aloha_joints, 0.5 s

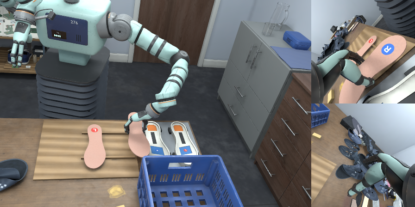R joints 136 47 -98 101 -111 84 -122, 496 -15 411, 0 0 -100, 100 0 0, 81, tips 13 -10 103, 18 89 104, 3 90 105. L joints 9 74 -10 98 130 -81 -47, 393 392 91, 0 0 -100, -26 97 0, 54, tips 13 -6 105, 17 -71 105, 3 -74 105. Torso joints 241. Base. Camera 1394 431 961, -81 2 -58, -9 98 16
[0.157, 1.291, -0.172, 1.717, 2.273, -1.411, -0.819, 0.67, 0.013, -0.006, 0.105, 0.017, -0.071, 0.105, 0.003, -0.074, 0.105, 2.373, 0.826, -1.710, 1.760, -1.942, 1.463, -2.129, 1.00, 0.013, -0.010, 0.103, 0.018, 0.089, 0.104, 0.003, 0.090, 0.105, 0.241, 0.000, 0.000, 0.000]

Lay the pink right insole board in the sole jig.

[0.050, 1.300, -0.083, 1.490, 2.413, -1.538, -1.054, 0.48, 0.013, -0.018, 0.104, 0.018, -0.064, 0.105, 0.003, -0.069, 0.105, 2.372, 0.827, -1.710, 1.759, -1.942, 1.463, -2.130, 1.00, 0.013, -0.010, 0.103, 0.018, 0.089, 0.104, 0.003, 0.090, 0.105, 0.241, 0.000, 0.000, 0.000]
